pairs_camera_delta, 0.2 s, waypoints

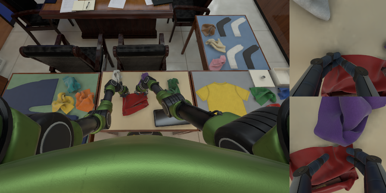R -31 -25 1082, 0 36 93, 100 -5 2, 42, tips 0 -30 146, 12 29 147, -12 29 147. L -182 -11 1089, 0 36 93, 98 -18 7, 0, tips 0 4 145, 12 -2 147, -12 -3 147. Base. Head 0 69. Camera 1808, 0 -36 -93

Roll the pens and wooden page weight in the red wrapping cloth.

R: position x=-3 y=+1 z=+5 grip=-1 thumb thumb_x=+0 thumb_y=+0 thumb_z=+0 index index_x=+0 index_y=+0 index_z=+0 middle middle_x=+0 middle_y=+0 middle_z=+0 | L: position x=+0 y=+2 z=+2 rotation rx=-0.1 ry=+0.0 rz=+0.0 grip=+1 thumb thumb_x=+0 thumb_y=-29 thumb_z=-21 index index_x=+0 index_y=+25 index_z=-16 middle middle_x=+0 middle_y=+25 middle_z=-15 | base forward=+0 left=+0 turn_left=+0.0
